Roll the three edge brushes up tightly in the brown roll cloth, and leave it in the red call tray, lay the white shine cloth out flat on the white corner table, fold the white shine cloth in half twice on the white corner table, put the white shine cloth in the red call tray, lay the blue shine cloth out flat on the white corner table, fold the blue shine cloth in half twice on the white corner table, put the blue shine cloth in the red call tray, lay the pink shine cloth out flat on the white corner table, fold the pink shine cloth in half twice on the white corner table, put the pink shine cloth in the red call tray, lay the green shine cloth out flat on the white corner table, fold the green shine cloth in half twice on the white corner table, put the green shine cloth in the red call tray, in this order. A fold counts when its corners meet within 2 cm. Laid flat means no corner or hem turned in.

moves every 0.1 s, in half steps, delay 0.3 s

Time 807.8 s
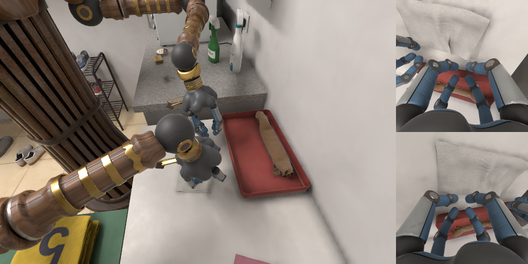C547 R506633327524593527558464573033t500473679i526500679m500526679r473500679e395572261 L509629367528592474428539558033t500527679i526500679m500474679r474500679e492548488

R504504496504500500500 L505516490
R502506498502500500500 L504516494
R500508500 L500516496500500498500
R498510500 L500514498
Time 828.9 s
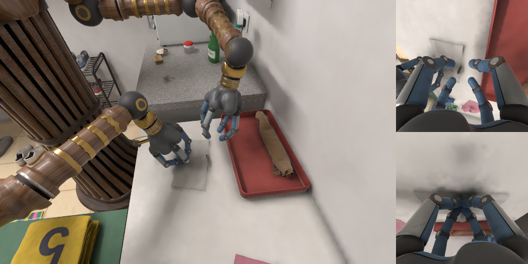C547 R482642346542591497567471568002t500487674i511501673m499509672r490498672e396571261 L512625362474594478563534570052t500536679i536500679m500464679r464500679e494546475

L488510473511504509500
L486512471511504509500
L486512473511504509500e492512426
L486512475511504509500e488508431
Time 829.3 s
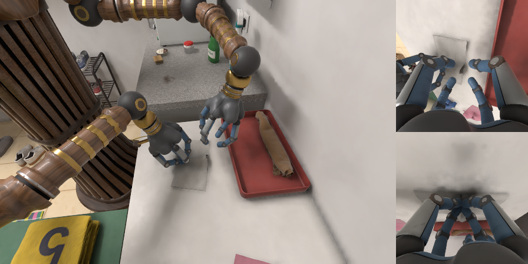C547 R482642346542591497567471568002t500487674i511501673m499509672r490498672e396571261 L509627356466593486562534571052t500536679i536500679m500464679r464500679e494549463

L484512475509504507500
L486512479509504507500
L489510483507502507500
L491506487504502506500
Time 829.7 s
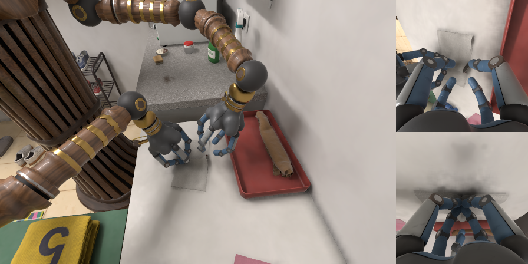C547 R482642346542591497567471568002t500487674i511501673m499509672r490498672e396571261 L506629350459591494562533571052t500536679i536500679m500464679r464500679e492550449

L493504493504502502500
L496500496
hold
L498498504500500500500
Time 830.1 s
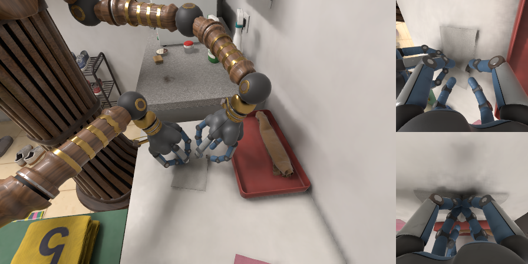C547 R482642346542591497567471568002t500487674i511501673m499509672r490498672e396571261 L504631347455589499562532572052t500536679i536500679m500464679r464500679e490553441

hold
hold
hold
hold
hold
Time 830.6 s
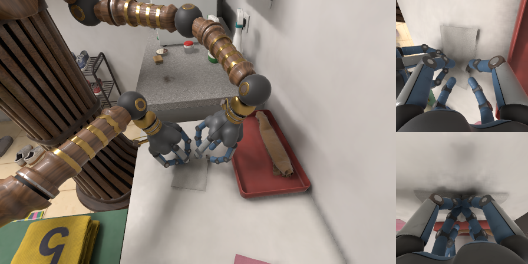C547 R482642346542591497567471568002t500487674i511501673m499509672r490498672e396571261 L504631347455589499562532572052t500536679i536500679m500464679r464500679e490553440

R500500504
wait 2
R498498502
hold
L498500502t500498500i499500500m500501500r501500500
R498500502500500496500 L500502500500502500500t500494497i492500497m500508497r508500497
R498500502500500494500 L500506498500504500500t500497500i498500500m500502500r502500500
R496498502501500492500 L498508498500504500500t500497499i496500499m500504499r504500499
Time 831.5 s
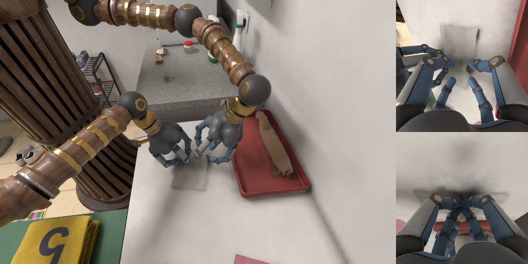C547 R482642346542591497567471568002t500487674i511501673m499509672r490498672e396571261 L504631347455589499562532572052t500536679i536500679m500464679r464500679e490553440

R496500502501500490500 L496510498500504500500t500492497i489500495m500511495r511500495
R498500502499500490500 L498510498500504500500t500499500i500499500m500500501r500500501
R498498502499500492500 L498510498500504500500t500496499i494500498m500506498r506500498
L500510498t500505503i506500504m500494504r494500504
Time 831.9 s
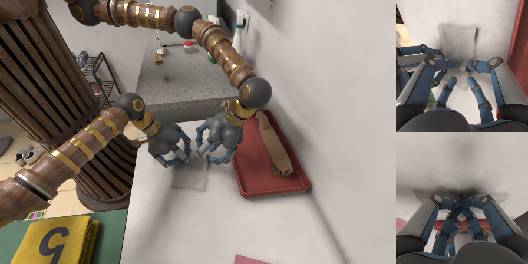C547 R482642346547588498565467568002t500487674i511501673m499509672r490498672e393573260 L504633346454589501564532570043t500531678i532500678m500469678r468500678e489554437

R500500502500500496500 L498508500m500496502r496500502
L496508502
L494510502t500501500
L494510502e497504488
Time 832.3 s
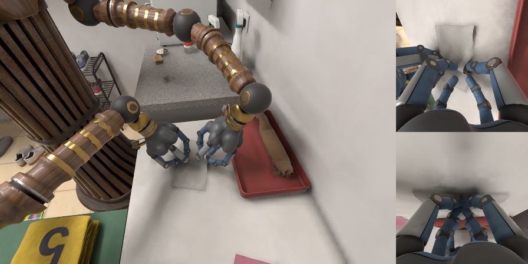C547 R482642346551586498564464568002t500487674i511501673m499509672r490498672e392575260 L504636345454589502565532569038t500529678i529500677m500472678r472500678e488556435

L496510502
L496506502
L496504504t500499499i497500499m500502499r502500499
L496502504t500495498i492500497m500507497r507500497
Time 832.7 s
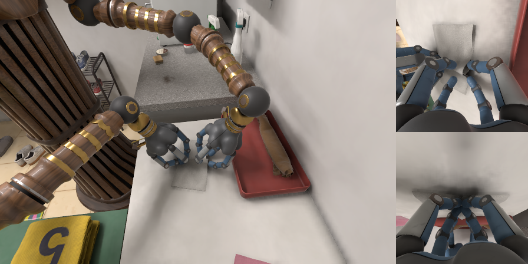C547 R482642346552586498564464568002t500487674i511501673m499509672r490498672e391575260 L504638345454589502565532569043t500532679i532500679m500469679r468500679e488557435

Lt500497500i496500500m500503500r504500500
L496500502t500495498i493500497m500507497r507500497
L498502502t500489495i484500492m500516492r516500492
L498502502t500482491i474500485m500526486r526500486
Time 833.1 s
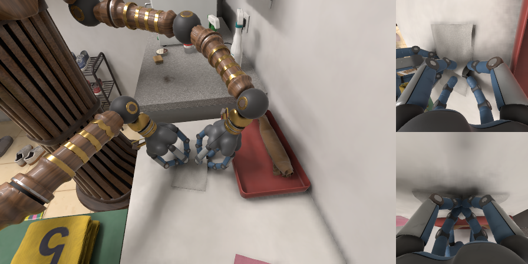C547 R482642346552586498564464568002t500487674i511501673m499509672r490498672e391575260 L503640345454589502565532569037t500529677i527500678m500472677r472500677e488557435

Li479500488m500520489r520500489
L496500502i488500493
Rm501485490 L498502502i488498494m500512494r512498494
L498502504t500497499
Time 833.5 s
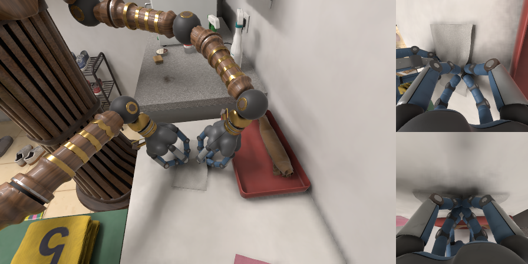C547 R482642346552586498564464568002t500487674i511501673m499509672r490498672e391575260 L503640345454589502565532569008t500515671i513501671m500487670r487502670e488558435

Li487498493
L498500502t500496499m500513493r513497493
L496502502i486498492m500513492
Lt500495498r514497492
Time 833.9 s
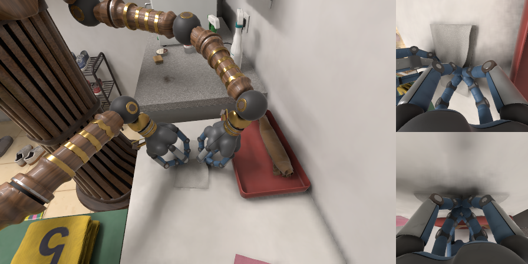C547 R482642346552586498564464568002t500487674i511501673m499509672r490498672e391575260 L503641345454589502565532569004t500512671i512502672m500488671r488503671e488558436

L498500502i485498491m500514491
L498500502t500495497r515497491
Lt500494497i484498491m500515491
L498500502
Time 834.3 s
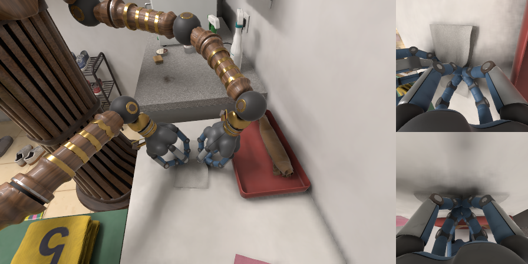C547 R482642346552586498564464568002t500487674i511501673m499509672r490498672e391575260 L503642345454589502565532569003t500511671i512502672m500488672r488503672e488558435

hold
Li484498490r516497491
Lt500493496m500516490
Lr517497490
Li483498489
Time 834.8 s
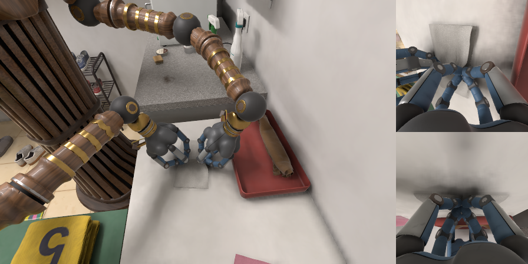C547 R482642346552586498564464568002t500487674i511501673m499509672r490498672e391575260 L503642345454589502565532569002t500511673i511502674m500489673r488504673e488559435

hold
Lm500517490
hold
hold
Lt500492496m500517489
hold
Li482498489r518496489
Lt500492495
hold
Li481498488m500518489
Lt500491495
Lr519497488
Lm500518488
Lm500519488
hold
hold
Li480498487r520496487
Lt500490494
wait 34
R498494502 L498494504
R498490502 L496488504
R498486504 L496484502
R496482504 L496482502
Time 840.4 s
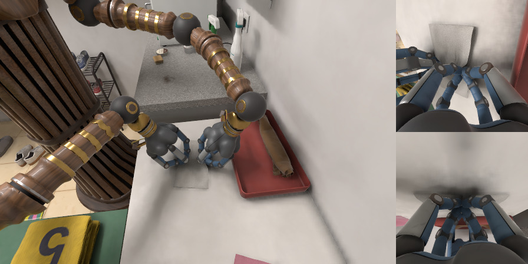C547 R482642346552586498564464568002t500487674i511501673m499509672r490498672e391575260 L503642345454589502565532569002t500510674i511502675m500489674r488503674e488558436

R496480502 L498480504
R496478502e506482500 L498478504
R496478502 L496478504
R496478504 L496478504
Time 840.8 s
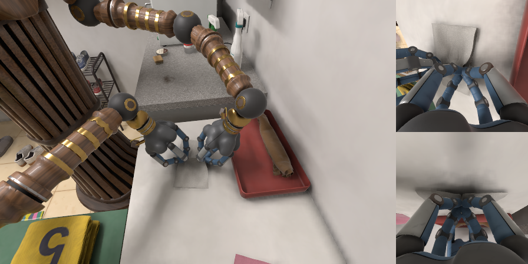C547 R482638346552585498564463568002t500487674i511501673m499508672r490498672e392573259 L502638345455589502565532569002t500510674i511502675m500489674r488503674e488557436

R496478502 L496476502
R498476502 L496474502e499486492
R496472502 L496472502
R496470504 L496470502
